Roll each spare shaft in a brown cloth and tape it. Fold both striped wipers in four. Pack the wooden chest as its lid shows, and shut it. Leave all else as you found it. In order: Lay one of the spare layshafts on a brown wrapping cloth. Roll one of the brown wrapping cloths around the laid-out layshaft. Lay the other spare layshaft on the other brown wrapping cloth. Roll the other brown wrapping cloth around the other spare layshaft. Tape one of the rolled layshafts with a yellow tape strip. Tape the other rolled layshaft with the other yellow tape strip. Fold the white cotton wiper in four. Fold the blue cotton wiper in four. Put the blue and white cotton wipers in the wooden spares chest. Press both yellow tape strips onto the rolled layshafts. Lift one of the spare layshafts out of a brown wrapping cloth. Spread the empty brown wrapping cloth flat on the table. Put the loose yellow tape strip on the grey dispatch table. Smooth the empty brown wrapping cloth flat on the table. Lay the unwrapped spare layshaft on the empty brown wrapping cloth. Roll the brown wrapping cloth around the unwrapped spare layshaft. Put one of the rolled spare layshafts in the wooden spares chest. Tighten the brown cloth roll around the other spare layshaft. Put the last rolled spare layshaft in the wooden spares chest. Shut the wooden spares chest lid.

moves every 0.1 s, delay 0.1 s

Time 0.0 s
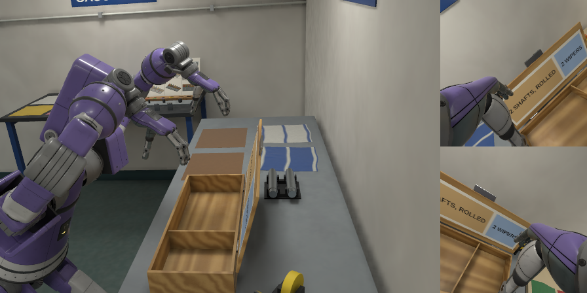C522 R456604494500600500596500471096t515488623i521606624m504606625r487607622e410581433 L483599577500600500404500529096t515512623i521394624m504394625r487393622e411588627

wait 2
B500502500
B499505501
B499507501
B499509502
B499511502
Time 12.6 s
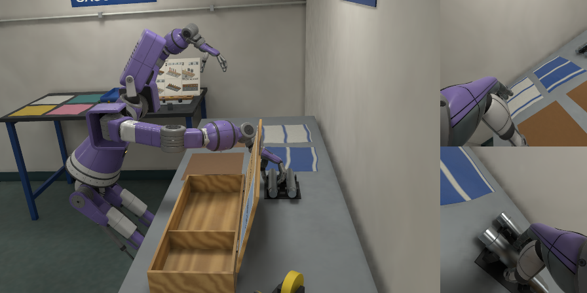C522 R540684608497596471599500489032t515525625i521570626m504572626r488571622e448628594 L484600764500600500401500511096t515512623i521394624m504394625r487393622e404588800

Rt500502500
Rt500510498i500491498m500495499r500497499
Rt502521493i499484495m500492497r500495499
Rt503530489i499480494m500490497r500494498
hold
Rt503529489i499481494m500490497
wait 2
R500495500
R500491500
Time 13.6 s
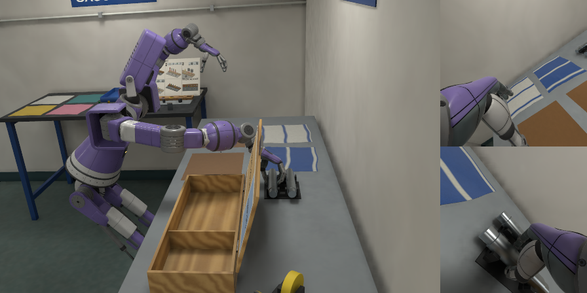C522 R540684608497596471599500490027t515528624i520568625m503570625r487571621e448628594 L484600764500600500401500511096t515512623i521394624m504394625r487393622e404588800

R500485501
R500478503
R501472507
R501473512
R502472519t502529488i500481494r501498500
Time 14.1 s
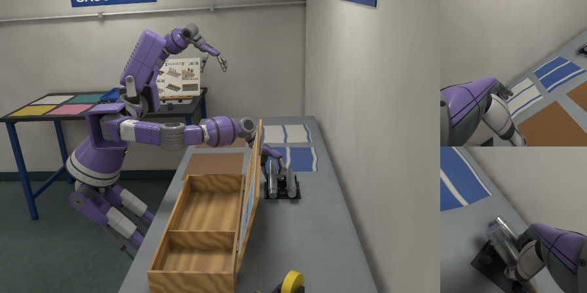C522 R540677609496596472599500489027t516528624i520568625m503571626r487568620e448625595 L485599763500600500401500511096t515512623i521394624m504394625r487393622e404588800

R502475523
R502480525
R501486525499500500500t501529489m501489496r500498500
R500488524
R498490524
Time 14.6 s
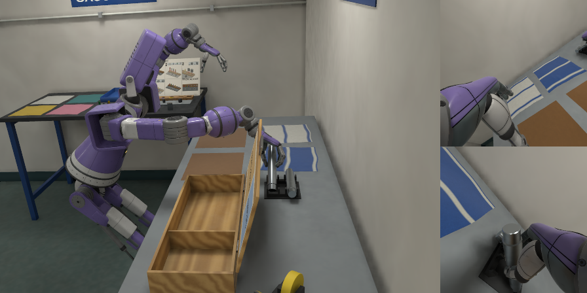C522 R540670620497596471599500489027t516528624i522568626m504571626r488566621e451622599 L485600764500600500401500511096t515512623i521394624m504394625r487393622e404588800

R497492525r500498500
R496492525e505494510
R494492525e504492509
R493493526r500498500e504494509
R492494524e504497508
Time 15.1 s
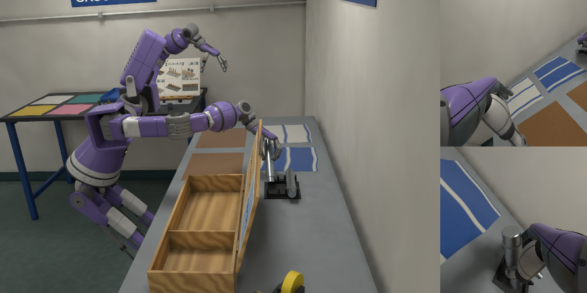C522 R538668633497596471599500489027t513528624i522567625m504571625r488565621e453619605 L485600763500600500401500511096t515512623i521394624m504394625r487393622e404588800

R493496521e503497507
R494496516e503497506
R496496511t504530488r500496499e501496504
R497497507
hold
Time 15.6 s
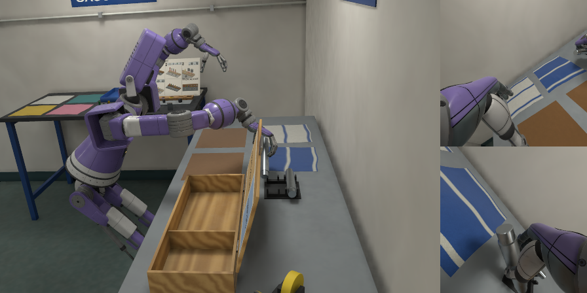C522 R535667640497596471599500489027t517528624i522568626m504570625r488562621e454618607 L485599764500600500401500511096t515512623i521394624m504394625r487393622e404588800

hold
Rt499529489m501492498r500499500
R500495499
R500493500
R500491500
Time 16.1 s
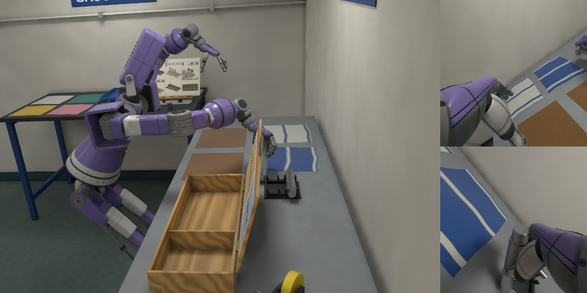C522 R535668640496596471599501489027t518528624i522568626m504570625r488560620e454618607 L485600764500600500401500511096t515512623i521394624m504394625r487393622e404588800

R499487502
R498483503t498529489m500491497r500499500
R496481504
R495480505
R492482507
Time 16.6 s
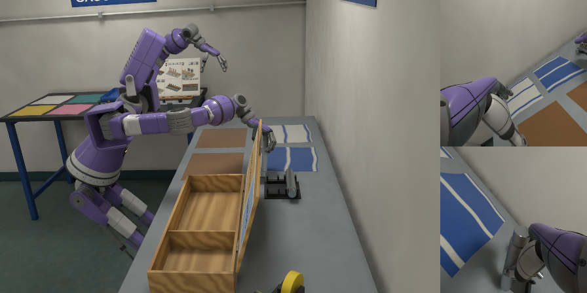C522 R534662641497596472599500489027t517528624i522568626m504570626r488560620e454615607 L485600764500600500401500511096t515512623i521394624m504394625r487393622e404588800

R489484509t498529489r500501501
R487487510
R486489509
R485491509r500502500
R484493509
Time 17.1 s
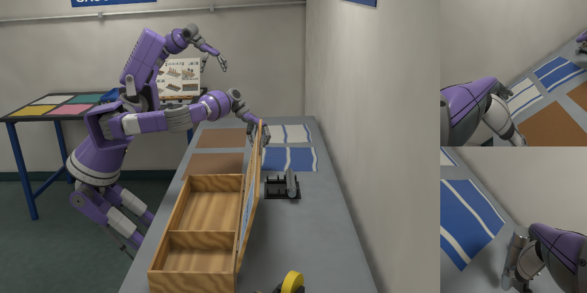C522 R529658644497596471599500489027t516528624i522568626m504571626r488561621e453613606 L485600764500600500401500511096t515512623i521394624m504394625r487393622e404588800

R485494510
R485494511t500529489r500498499
R485495510
R485495510
R485496510
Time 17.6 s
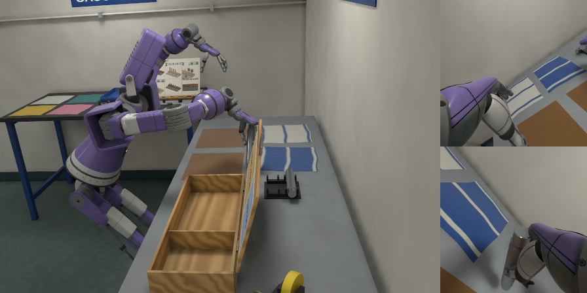C522 R520657649497596472599500489027t515528624i522568626m504571626r488560620e452611604 L485600764500600500401500511096t515512623i521394624m504394625r487393622e404588800

R485495510
R485495510
R485495510
R485496510
R485496511
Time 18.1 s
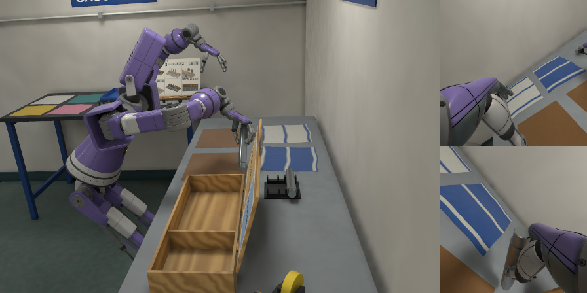C522 R513657654497596472599500489027t515528624i522568626m504571626r488560620e451611604 L485600764500600500401500511096t515512623i521394624m504394625r487393622e404588800

R485495511
R485495511
R485496510
R486496510
R487495510
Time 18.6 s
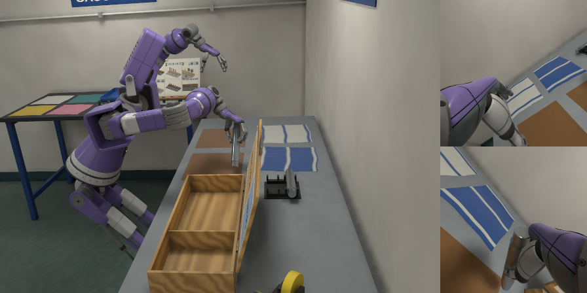C522 R505657658497596472599500489027t515528624i522568626m504571626r488560620e452610605 L485600764500600500401500511096t515512623i521394624m504394625r487393622e404588800

R489495509
R491495507
R493496505
hold
hold
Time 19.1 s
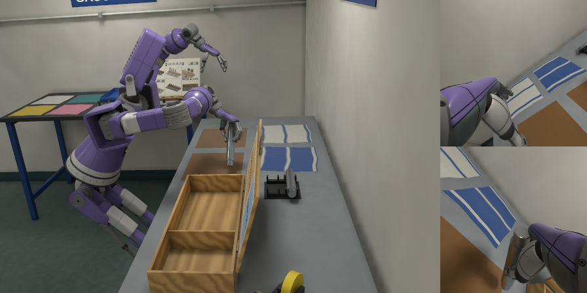C522 R501657661497596472599500489027t515528624i522568626m504571626r488560620e452609606 L485600764500600500401500511096t515512623i521394624m504394625r487393622e404588800

hold
R500495501499500500500 B496500500
Rt501529489m501490496 B484500500
B467499499
B453499499
B446499499
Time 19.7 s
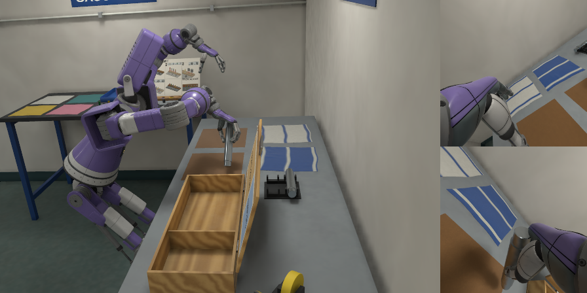C522 R496658662496596471599501489027t515528624i522568626m505571626r488560620e446609607 L480600764499600500401499511096t515512623i521394624m504394625r487393622e398588801

R496494501 B448499500
B456500499
B471500499
B487500500
hold
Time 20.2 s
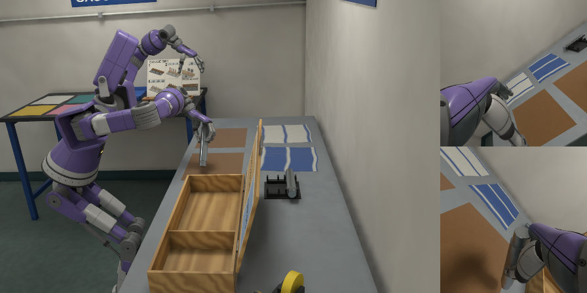C522 R470657663497596471599500489027t515528624i522568626m505571626r488560620e422609609 L454599766500600500401500511096t515512623i521394624m504394625r487393622e375588803

hold
hold
Rt502529489
R497494501
hold
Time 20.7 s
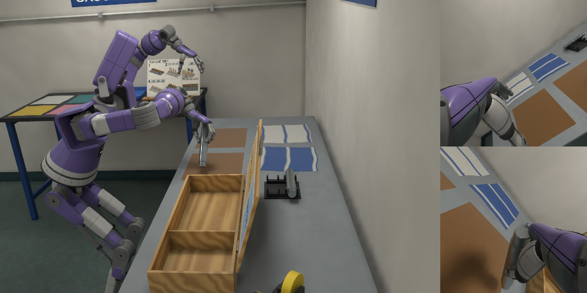C522 R471657664497596471599500489027t516528624i522568626m505571626r488560620e422609609 L455600766500600500401500511096t515512623i521394624m504394625r487393622e374588803

hold
hold
hold
R500497501
R501499501
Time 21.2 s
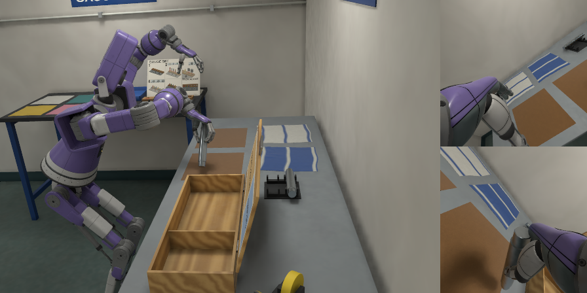C522 R471657664497596471599500489027t516528624i522568626m505571626r488560620e422609609 L455600766500600500401500511096t515512623i521394624m504394625r487393622e374588803

R502502501
R503503501
R504505502
R505506503
R504507505
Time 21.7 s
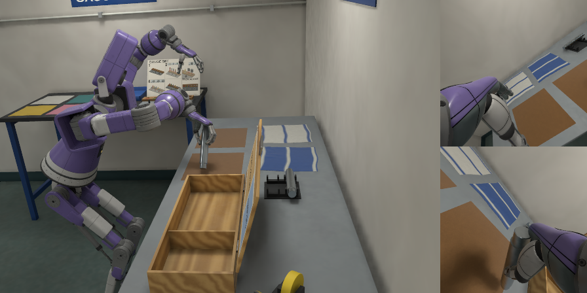C522 R473661664497596471599500489027t516528624i522568626m505571626r488560620e423612610 L455600766500600500401500511096t515512623i521394624m504394625r487393622e374588803

R504506506
R502506507
R501506507
R500505508498500500500
R501504509
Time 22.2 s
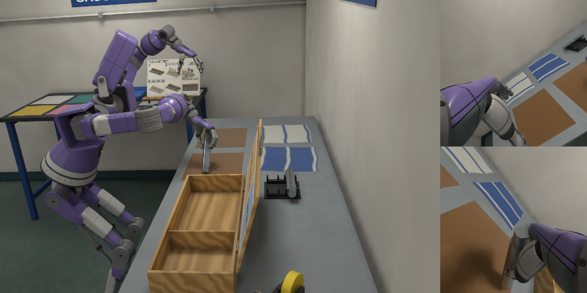C522 R474666667497596471599500489027t516528624i522568626m505571626r488560620e425614613 L455600766500600500401500511096t515512623i521394624m504394625r487393622e374588803

R501504510
R501505510
R500505510499500500500
R500506509498500500500
R500507508
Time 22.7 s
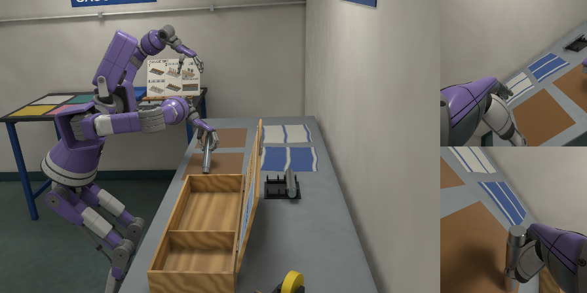C522 R475670671496595469599500489027t516528624i522568626m505570625r488560620e426616617 L454600766500600500401500511096t515512623i521394624m504394625r487393622e374588803

R501508507499500500500
R501509506
R500510505
R500511505499500500500
R500510505
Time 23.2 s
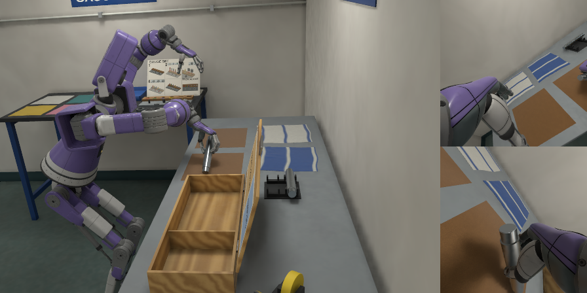C522 R475676675496594467599500489027t517527624i522568626m505570624r487562621e428619622 L454600766500600500401500511096t515512623i521394624m504394625r487393622e374588803

R500509505t501529489i498480493m500491498r501496499
R500509505500500500500
R500509504
R500509503
R500508502500500500500m500493498
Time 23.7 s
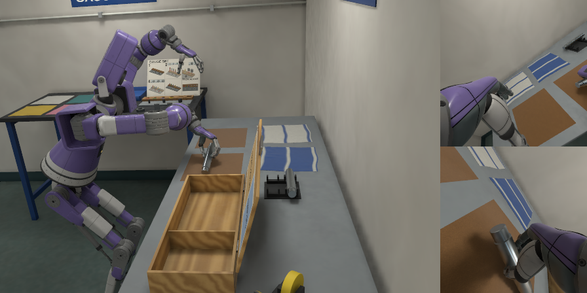C522 R475682677496593464599500489027t517527624i521568626m505569624r487563621e429622626 L455600766500600500401500511096t515512623i521394624m504394625r487393622e374588803

R500507503
R500505502
R499503502t499530489m500494499
hold
hold
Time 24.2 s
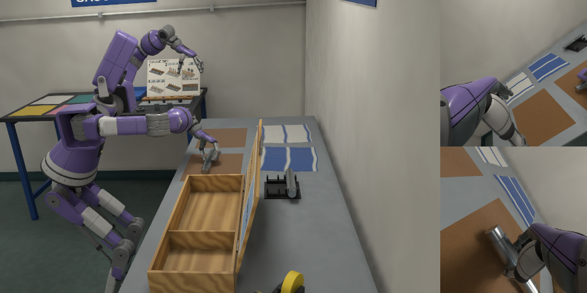C522 R475686678496593464599500490028t518526625i520568626m504569624r487563621e429624627 L455600766500600500401500511096t515512623i521394624m504394625r487393622e374588803

R500497500t498531488
hold
hold
R499497500
R497497501501499499500
R496498501501498499500
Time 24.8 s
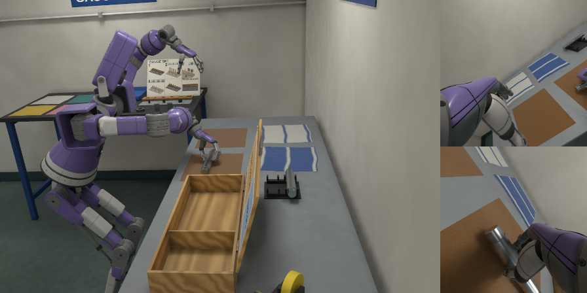C522 R475687678496593464599500490028t517526625i520568626m504569625r487564621e429624627 L455600766500600500401500511096t515512623i521394624m504394625r487393622e374588803

R495499501501497500500t497531488r501494498
R495499501501496500500
R496500501501496500500
R497501501
R498502500i500481494r501495499
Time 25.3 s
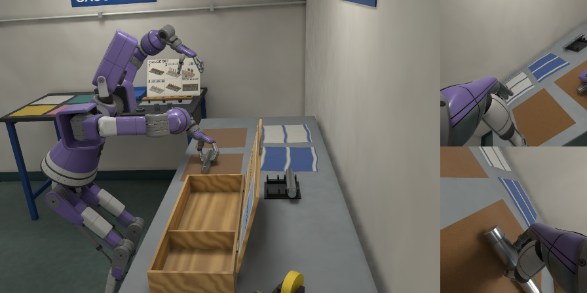C522 R473687678499593464600500496028t517526625i520568626m504569625r487564620e429624625 L454600766500600500401500511096t515512623i521394624m504394625r487393622e374588803

R499500500501500500500
hold
R500498500
hold
R500500500t497523492i499485495m500496499r501496499
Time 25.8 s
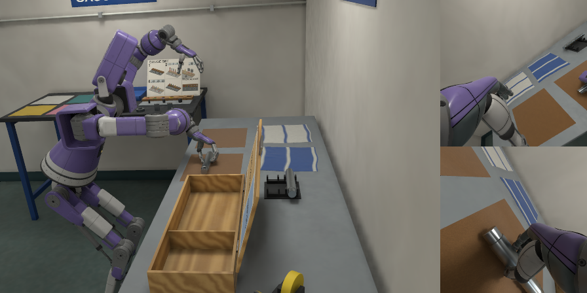C522 R473688678499593463600500496028t516526625i521569626m504569625r488565620e429625625 L454600766500600500401500511096t515512623i521394624m504394625r487393622e374588803

Rt499508498i500495499m500498500r500499500
Rt500499500i500501500m500501500r500501500
Rt500499500i500502500m500502500
Rt500499500i500502500m500502500r500502500
Rt500499500i500502500m500503500r500503500
Rt499494500i500505500m500506500r500506500
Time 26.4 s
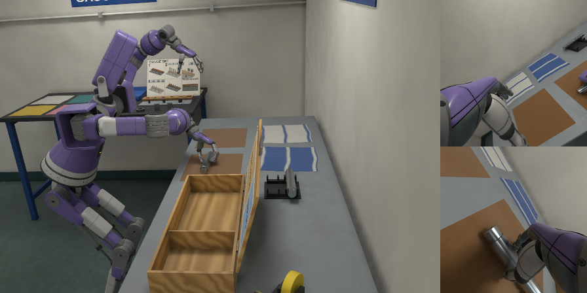C522 R473688678499593464600500496033t517523625i521571626m504571625r488566621e429625625 L454600766500600500401500511096t515512623i521394624m504394625r487393622e374588803

Rt499490500i500510499m500511500r500512501
Ri500507499m500508500
Rm500503500r500507501
Rt499499500m500499500r500503500
Ri500499500m500498500
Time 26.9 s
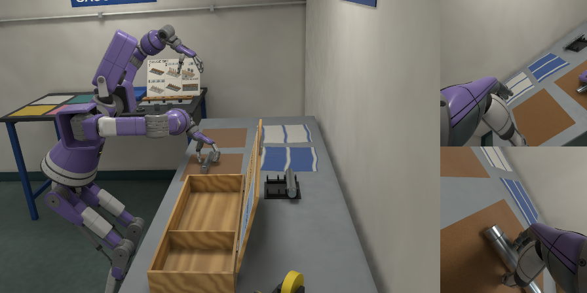C522 R473688678499593464600500496052t516514625i521580625m504581625r488579622e429625625 L454600766500600500401500511096t515512623i521394624m504394625r487393622e374588803

hold
hold
R500496501
R500492501
R500485502501500500500
R500481502502501500500
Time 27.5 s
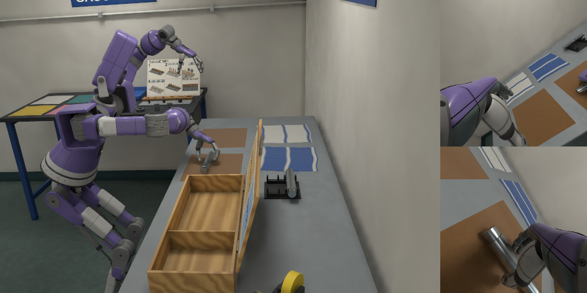C522 R473686678499593464600500496050t515514625i521579625m504579625r488580621e429624625 L454600766500600500401500511096t515512623i521394624m504394625r487393622e374588803

R499476502503501500500
R498475500504502500500
R493479493507502499500
R488485485509503499500
R485491480508503499500
